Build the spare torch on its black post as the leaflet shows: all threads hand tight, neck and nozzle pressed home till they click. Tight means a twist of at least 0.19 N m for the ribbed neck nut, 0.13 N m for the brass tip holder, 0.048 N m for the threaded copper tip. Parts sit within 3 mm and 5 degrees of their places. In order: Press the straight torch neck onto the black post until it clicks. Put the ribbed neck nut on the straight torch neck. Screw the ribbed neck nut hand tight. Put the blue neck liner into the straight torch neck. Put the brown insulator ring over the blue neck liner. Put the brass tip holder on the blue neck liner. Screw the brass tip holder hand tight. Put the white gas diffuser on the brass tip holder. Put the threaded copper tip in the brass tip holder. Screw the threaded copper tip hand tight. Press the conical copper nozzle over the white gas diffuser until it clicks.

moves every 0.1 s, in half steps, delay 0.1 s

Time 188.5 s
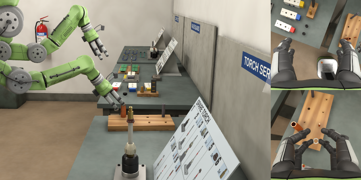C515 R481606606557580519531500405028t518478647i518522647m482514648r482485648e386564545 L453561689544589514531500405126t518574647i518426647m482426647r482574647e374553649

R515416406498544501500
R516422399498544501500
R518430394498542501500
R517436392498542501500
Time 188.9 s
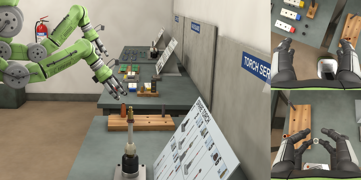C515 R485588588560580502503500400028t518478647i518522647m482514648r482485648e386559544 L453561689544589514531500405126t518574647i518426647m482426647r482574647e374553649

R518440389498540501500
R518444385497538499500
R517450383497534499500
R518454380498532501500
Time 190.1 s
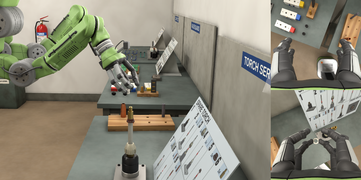C515 R497563517554580474456500410028t518478647i518522647m482514648r482485648e399556540 L453561689544589514531500405126t518574647i518426647m482426647r482574647e374553649

R512506414
R509514436
R503518461500500500500
R500516482
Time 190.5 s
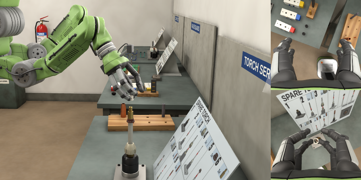C515 R500564499554580474456500410028t518478647i518522647m482514648r482485648e404555534 L453561688544589514531500405126t518574647i518426647m482426647r482574647e374553649

R499510494
hold
Re527548492
Re527548492
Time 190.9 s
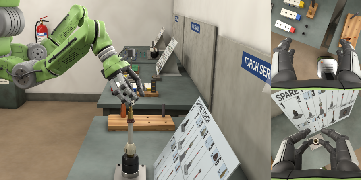C515 R501566496554580474456500410028t518478647i518522647m482514648r482485648e404556534 L453561689544589514531500405126t518574647i518426647m482426647r482574647e374553649

Re527548492
Re527548492
R496498502
hold
R496500502
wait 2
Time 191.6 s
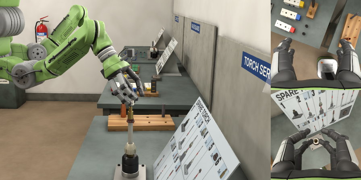C515 R500566496554580474456500410028t518478647i518522647m482514648r482485648e404556534 L453561689544589514531500405126t518574647i518426647m482426647r482574647e374553649

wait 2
R496502502
R496506502e500514500 Le500498500
R496508500e502518499 Le500496500
R497508499
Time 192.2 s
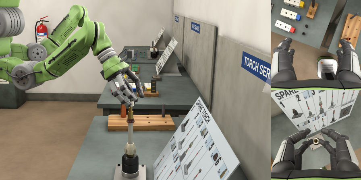C515 R500568497554580474456500410028t518478647i518522647m482514648r482485648e404557534 L453561689544589514531500405126t518574647i518426647m482426647r482574647e374553649

R497508499
R498508501
R496508502
R498510501
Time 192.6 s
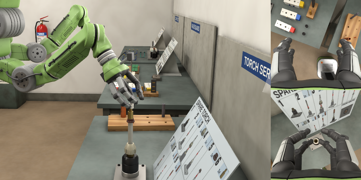C515 R500569496554580474456500410028t518478647i518522647m482514648r482485648e404559534 L453561688544589514531500405126t518574647i518426647m482426647r482574647e374553649

R498510501
R497508499
R497508499
Re505520497
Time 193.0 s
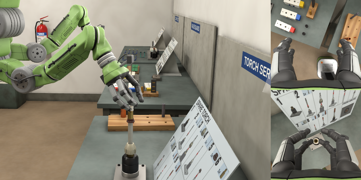C515 R500571497554580474456500410028t518478647i518522647m482514648r482486648e403560534 L453561688544589514531500405126t518574647i518426647m482426647r482574647e374553649

R498500501
hold
R498500501
hold
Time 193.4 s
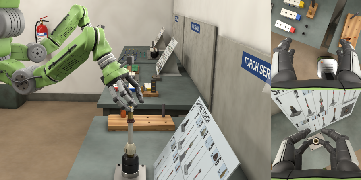C515 R500572497554580474456500410028t518478647i518522647m482514648r482486648e403562534 L453561688544589514531500405126t518574647i518426647m482426647r482574647e374553649

Rm500510500r500489500
Rr500490500
Rm500509499r500491499
Rm500507500r500494500
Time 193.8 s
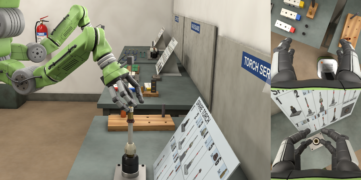C515 R500572497554580474456500410028t518478647i518522647m482521648r482478648e403562534 L453561689544589514531500405126t518574647i518426647m482426647r482574647e374553649

Rm500502499r500499499
Rm500500499
Rr500501500
Rm500499500r500501500
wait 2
R498486505500496500500t500501500i500499500m500499500r500501500
R498474514500492500500t500506498i500492498m500493498r500508498
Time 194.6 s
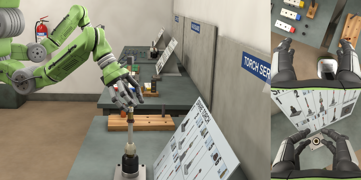C515 R500572497554580474456500410028t518478647i518522647m482523647r482477647e403562534 L453561689544589514531500405126t518574647i518426647m482426647r482574647e374553649

R498462543500486500500t500502500i500497500m500497500r500503500
R498462574500480500500t500504498i500494498m500494498r500506498
R500468602500476500500t500499501i500502501m500500501r500499501
R500480620500474500500
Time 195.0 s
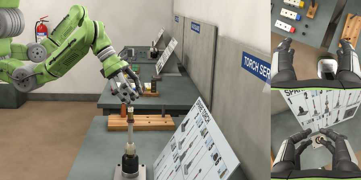C515 R500566505556580478465500406020t518482646i518518646m482519646r482481646e404559535 L453561688544589514531500405126t518574647i518426647m482426647r482574647e374553649

R499494629501474502500t500498501
R500502631503474501500
R500512631503474501500
R501520628502476499500
